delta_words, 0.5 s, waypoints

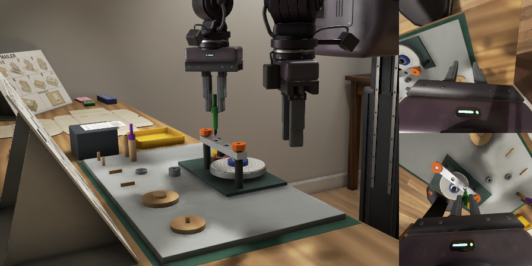R 27 169 982, 0 100 0, -94 0 35, 16. L 141 179 732, -1 100 0, 6 0 -100, 34. Base. Camera 342, -1 23 97, 100 3 0

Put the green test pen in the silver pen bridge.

R down 11 tipaway 0 close 16 L right 0 B500500500
